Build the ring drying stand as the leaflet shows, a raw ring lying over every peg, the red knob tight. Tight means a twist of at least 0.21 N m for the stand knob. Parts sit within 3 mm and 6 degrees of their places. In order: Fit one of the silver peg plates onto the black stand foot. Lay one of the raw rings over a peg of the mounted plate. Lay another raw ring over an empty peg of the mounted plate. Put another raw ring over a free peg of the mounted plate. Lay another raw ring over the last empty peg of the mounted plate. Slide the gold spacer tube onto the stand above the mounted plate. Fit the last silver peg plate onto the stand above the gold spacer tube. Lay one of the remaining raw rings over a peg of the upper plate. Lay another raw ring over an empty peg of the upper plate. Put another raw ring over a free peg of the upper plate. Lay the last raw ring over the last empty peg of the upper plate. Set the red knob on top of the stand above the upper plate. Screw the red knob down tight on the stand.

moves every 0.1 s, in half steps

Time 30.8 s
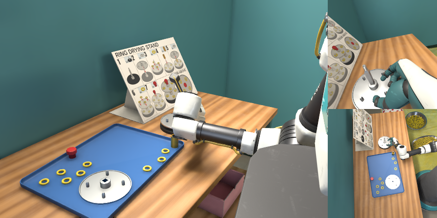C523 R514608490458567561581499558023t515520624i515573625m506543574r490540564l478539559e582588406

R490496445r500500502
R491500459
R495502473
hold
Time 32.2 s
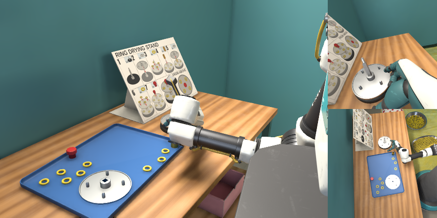C523 R512607482458567561581499558070t515489623i515603624m506543575r490540566l478539559e581591399

hold
Rt500504501i500494501
Rt500511501i500488501
Rt500514501i500488501
Rt500512498
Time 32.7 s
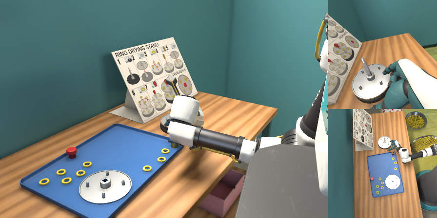C523 R512607482458567561581499558055t515498625i515592626m506543575r490540566l478539559e581591399

Rt500510493i500492490
Rt500512486i500490486
Rt501511485i501489483
Rt501511488i501491489
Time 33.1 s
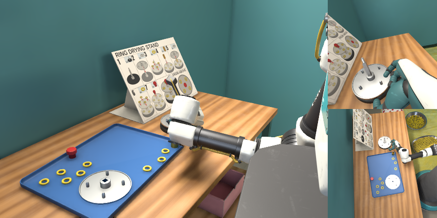C523 R512607482458567561581499558033t515513612i515580613m506543575r490540566l478539559e581591399

Rt502510494i502490495
Rt501506497i501496498m500500499r500500499
Rt501504499i501496500m500500499r500501500
Rt500501500i500498500m500500499
Rt500501500m500500501r500500501
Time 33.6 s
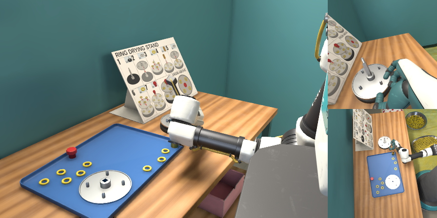C523 R512607482458567561581499558019t517523606i517570608m506544574r490541566l478539559e581591399

Rt500501500m500500501
R501502498t500504499i501495499m500500499r500500499
R498496487496496499500t501510497i502490496m500500497r500500497l501501498
R493490472491492495500t500500501i500501500m501500500r500500499l501500500
R490488462485488488500t500497501m500500501r500500501
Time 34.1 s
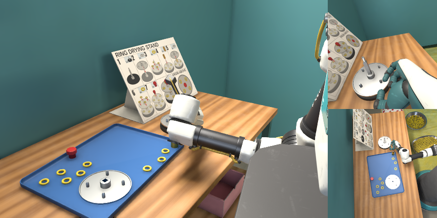C523 R511606480457569558580499560009t518529605i518564605m506543572r490540564l479539558e580591398

R486488457479484482500m500500502
R481488446476480479500l500500501
R477490434476480479500
R475498423476478477500
